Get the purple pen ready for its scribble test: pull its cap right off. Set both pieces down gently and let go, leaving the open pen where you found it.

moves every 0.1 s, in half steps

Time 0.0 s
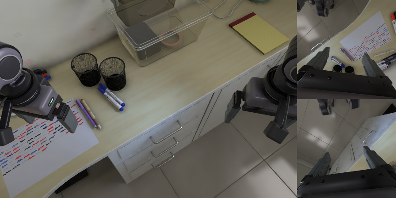C560 R556615299500600501403500523094e615574260 L442614300499600500403499523094e419573233

L500500500500500500461
L503516509500488500500
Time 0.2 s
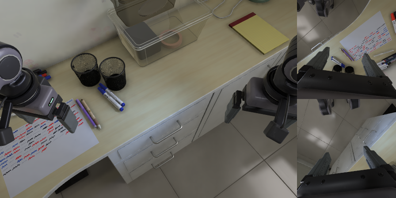C560 R556615299500600501403500523094e615574260 L442614300499600501403499522094e419573233

L510540525500470500500
L516568541500456500500
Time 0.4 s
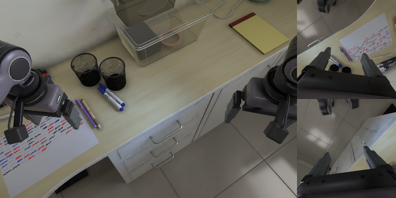C560 R556615299500600501403500523094e615574260 L444620303499600500400499509071e419573235

L518584550500446500460
L519594551500442500468
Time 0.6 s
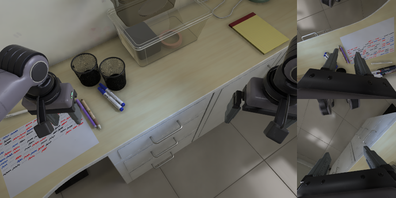C560 R556615299500600501403500523094e615574260 L446629309499600500401499489033e421572240

L519598551501442498500e519498558
L518600550501444498500
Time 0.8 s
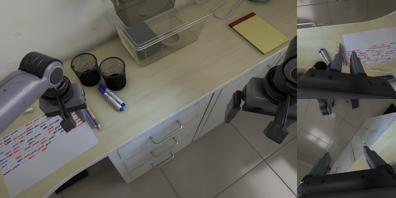C560 R556615299500600501403500523094e615574259 L447637313499600500404499473024e423572246

L515600546501446498500
L514592540501454498500
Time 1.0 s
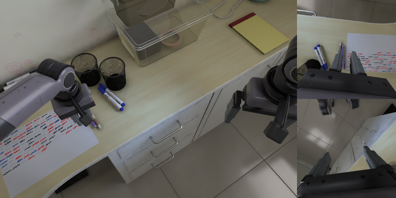C560 R556615299500600501403500523094e615574259 L449650319500600499413499451024e425573254

L511576534503464499500
L507548522502478501500
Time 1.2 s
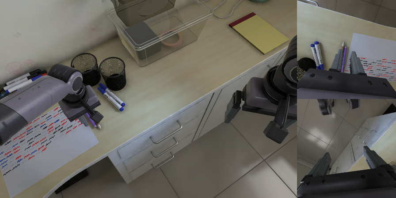C560 R556615299500600501403500523094e615574259 L450658322500600499419500442024e427574259

L503520509502490501500
hold
